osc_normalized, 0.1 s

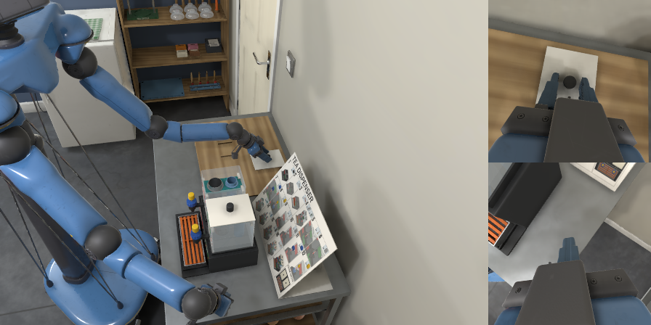R 684 -332 81, 24 52 -82, 91 -42 0, 0. L 747 374 40, 63 23 -74, 35 -94 0, 40. Base. Camera 785 -861 1194, -8 71 -70, 99 14 3

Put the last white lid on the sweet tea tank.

[0.000, 0.000, 0.000, 0.000, 0.000, 0.000, 1.00, -0.003, 0.003, -0.005, 0.000, 0.000, 0.000, 0.66, 0.000, 0.000, 0.000]
